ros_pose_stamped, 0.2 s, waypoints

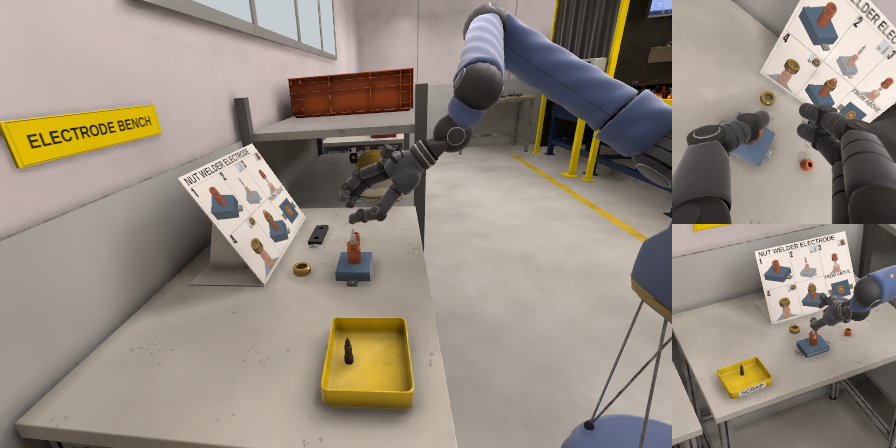R 836 -138 156, 81 -5 -59, 24 -88 41, 37, tips 0 -30 177, 15 29 178, -15 29 178. Base. Camera 812 609 425, 8 -92 -38, -100 -6 -8
pose: {position: {x: 0.8361, y: -0.1381, z: 0.1564}, orientation: {x: 0.866, y: 0.205, z: 0.435, w: 0.133}}
gripper: {position: 0.0371}
thumb: {thumb_x: 0.0000, thumb_y: -0.0305, thumb_z: 0.1767}
index: {index_x: 0.0152, index_y: 0.0290, index_z: 0.1779}
middle: {middle_x: -0.0152, middle_y: 0.0292, middle_z: 0.1778}
base: {forward: 0.0000, left: 0.0000, turn_left: 0.000}

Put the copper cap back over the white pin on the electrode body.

pose: {position: {x: 0.8362, y: -0.1894, z: 0.1587}, orientation: {x: 0.872, y: 0.194, z: 0.433, w: 0.118}}
gripper: {position: 0.0378}
thumb: {thumb_x: 0.0000, thumb_y: -0.0307, thumb_z: 0.1766}
index: {index_x: 0.0152, index_y: 0.0295, index_z: 0.1776}
middle: {middle_x: -0.0152, middle_y: 0.0301, middle_z: 0.1778}
base: {forward: 0.0000, left: 0.0001, turn_left: 0.000}
